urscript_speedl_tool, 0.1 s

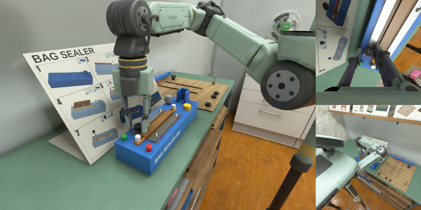R -55 235 363, 1 100 -1, 99 -1 -17, 32. Base. Camera 323, 0 45 89, 100 0 0

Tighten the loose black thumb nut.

speedl(in_tool([0.000, 0.003, 0.003, -0.01, 0.00, -0.13]), a=5)
rq_move(176)
set_base([0.000, 0.000, 0.00])
